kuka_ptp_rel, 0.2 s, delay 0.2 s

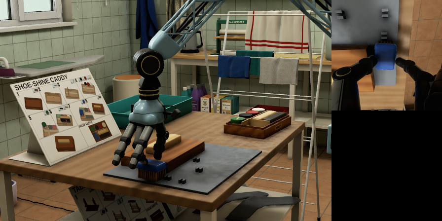R joints -22 41 16 96 -15 45 -43, 649 387 937, 0 0 -100, 3 100 0, 41, tips 0 -33 176, 30 125 157, 0 31 178, -30 124 157. Torso joints 517. Base. Camera -200 1604 1408, 53 -82 -22, -84 -54 -2

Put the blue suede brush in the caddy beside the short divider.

GRIP(31.1)
SET_thumb({thumb_x 0.0, thumb_y 5.5, thumb_z 0.0})
SET_middle({middle_x 0.0, middle_y -6.1, middle_z 0.1})
